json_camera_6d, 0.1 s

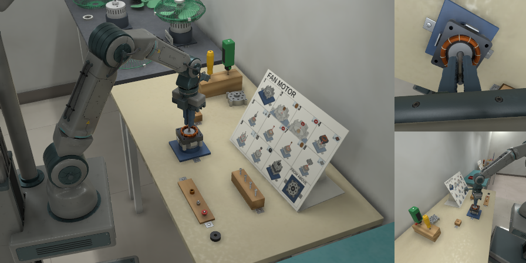R -28 -33 1729, 1 81 59, 81 34 -48, 8. Base. Camera 1112, -1 -81 -59
{"arm": {"position": [-0.028, -0.033, 1.729], "rotation": [0.592, -0.477, 0.649, 0.806, 0.342, -0.484], "gripper": 0.008}, "base": [0.000, 0.000, 0.000]}

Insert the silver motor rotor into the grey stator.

{"arm": {"position": [-0.028, -0.032, 1.730], "rotation": [0.592, -0.478, 0.649, 0.806, 0.342, -0.484], "gripper": 0.022}, "base": [0.000, 0.000, 0.000]}
